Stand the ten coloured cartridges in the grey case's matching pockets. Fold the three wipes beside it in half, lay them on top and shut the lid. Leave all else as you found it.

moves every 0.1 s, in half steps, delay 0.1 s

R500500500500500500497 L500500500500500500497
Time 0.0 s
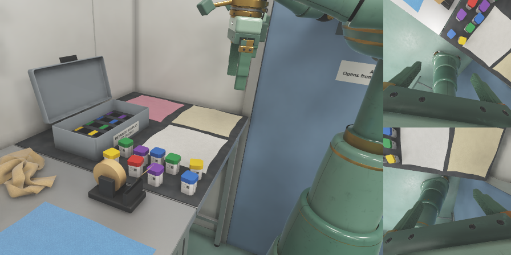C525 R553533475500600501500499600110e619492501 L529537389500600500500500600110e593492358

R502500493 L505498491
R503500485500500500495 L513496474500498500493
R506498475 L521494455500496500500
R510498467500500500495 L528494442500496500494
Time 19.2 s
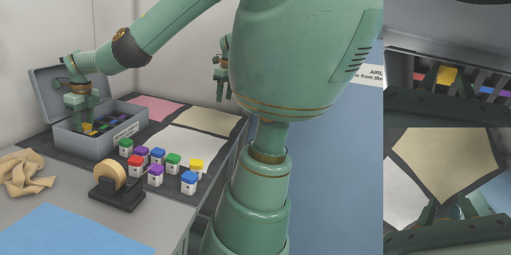C525 R542584500500600500572500570049e611550492 L419604451500600500537500593043e470526406

L502448499
L505438496
L523440487499502498500
L544452478500504497500
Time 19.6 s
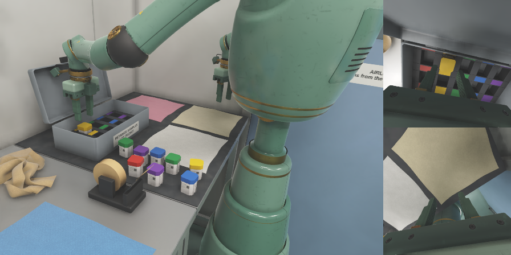C525 R542584500500600500572500570049e611550492 L420592451499600500537501593043e469525400

L559472468500506497500
L570490463500508497503
L574500462502508499500
L574502462499506498500
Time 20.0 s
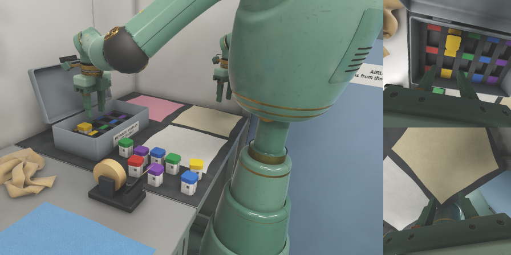C525 R542584500500600500572500570049e611550492 L431587445500600500541500591046e471524385

L573500460499506498500
L574502462500508497500
L574508462500508497500
L568516464500508497500
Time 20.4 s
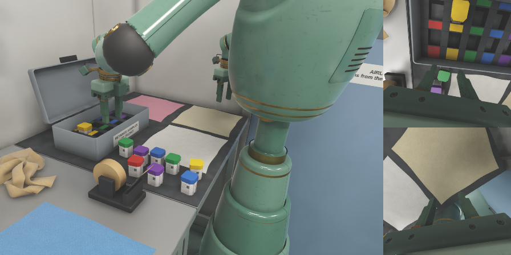C525 R542584500500600500572500570049e611550492 L449587436499600500546500589046e476521371

L549532474
L527546486
L513546494
L504534499e518520506
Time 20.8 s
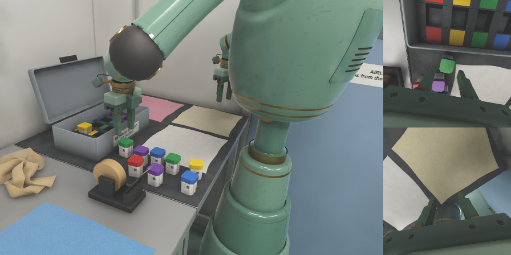C525 R542584500500600500572500570049e611550492 L458595431500600500549500587046e480521365

L502518499500502500500
hold
hold
hold
L501506502
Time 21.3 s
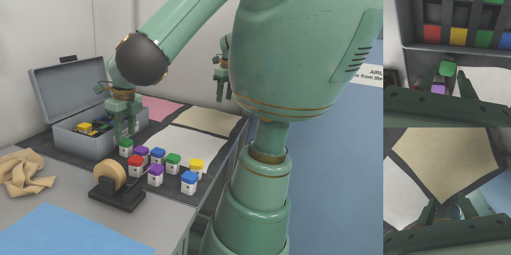C525 R542584500500600500572500570049e611550492 L458598431500600500550500587046e482524366

L501514502
L498522501
L498526501500500503500
L500520500
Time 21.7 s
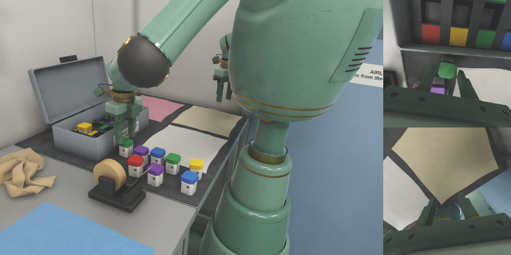C525 R542584500500600500572500570049e611550492 L458601431501600500549500587046e483525367

L502514499
hold
hold
hold
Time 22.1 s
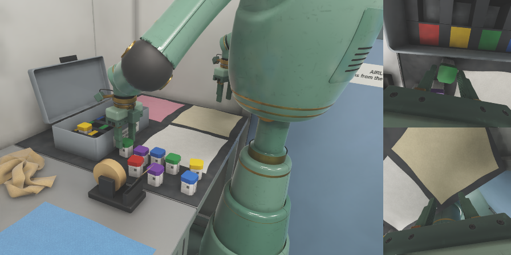C525 R542584500500600500572500570049e611550492 L458605431500600500550500587046e484527368

L500500500500500500485
hold
hold
hold
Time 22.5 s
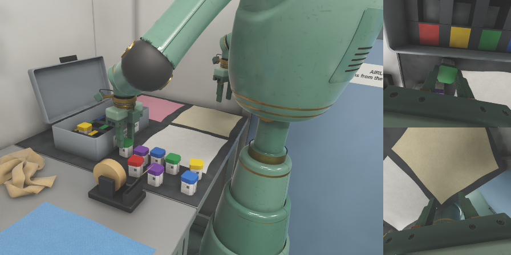C525 R542584500500600500572500570049e611550492 L458605431499600500550500587035e484527368

L500500500500500500495
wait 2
L500480500
L500460500
L500442500
L500430500
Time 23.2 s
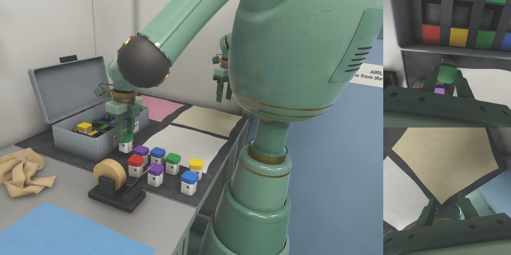C525 R542584500500600500572500570049e611550492 L458599431499600500550500587035e483525366

L498420501
L492418506
L473440527499496498500
L453468547499494498500
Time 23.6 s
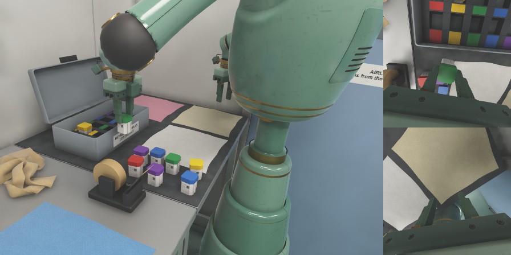C525 R542584500500600500572500570049e611550492 L457584432499600500550500587035e477517363

L440488560499492498500e481530569
L437496562500492500500e486530575
L437498562501492502500e485524578
L437498562501492502500
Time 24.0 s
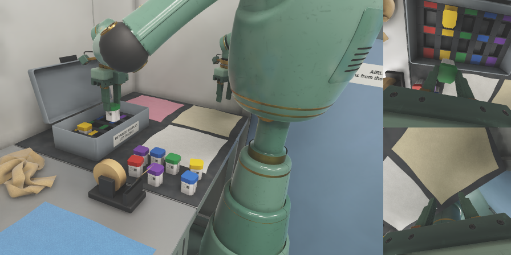C525 R542584500500600500572500570049e611550492 L444580445501600499544500590035e472521377

L437500562501492502500
L436502561501492502500
L439512558500494503500
L447524552500494503500
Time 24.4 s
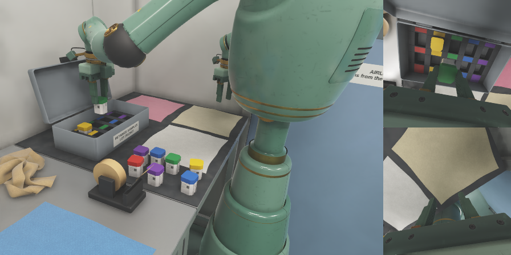C525 R542584500500600500572500570049e611550492 L430581458501600500538500592035e469523395

L469540532
L487554513
L497552500
L500540497
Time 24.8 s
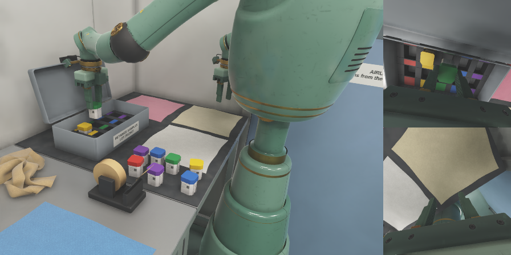C525 R542584500500600500572500570049e611550492 L424589464501600499536500593035e468524409

L502522499
hold
hold
hold
hold
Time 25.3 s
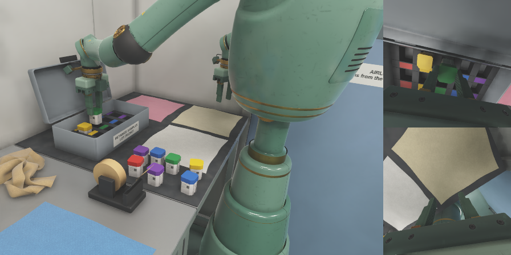C525 R542584500500600500572500570049e611550492 L424594464500600500537500593035e470525410

hold
L500502500
L500504500
L501506502
L503510500
